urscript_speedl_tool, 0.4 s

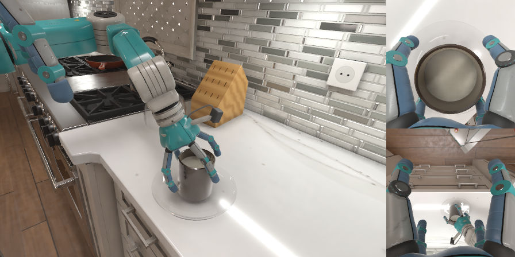R -178 61 180, 0 100 0, 8 0 100, 126, tips 0 -73 123, 72 0 123, 0 72 123, -72 0 123. L 23 305 390, 44 90 -7, 52 -32 -79, 115, tips 0 65 123, 64 0 123, 0 -64 123, -64 0 123. Camera 1287, 3 46 89, 100 -5 0

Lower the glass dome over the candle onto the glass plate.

speedl(in_tool([0.000, 0.000, 0.000, 0.00, 0.00, 0.00]), a=5) # right
rq_move(0) # right
set_thumb([0.000, 0.000, 0.000]) # right
set_index([0.000, 0.000, 0.000]) # right
set_middle([0.000, 0.000, 0.000]) # right
set_ring([0.000, 0.000, 0.000]) # right
speedl(in_tool([0.022, 0.022, -0.061, 0.00, 0.00, 0.00]), a=5) # left
rq_move(24) # left
set_thumb([0.000, 0.000, 0.000]) # left
set_index([0.000, 0.000, 0.000]) # left
set_middle([0.000, 0.000, 0.000]) # left
set_ring([0.000, 0.000, 0.000]) # left
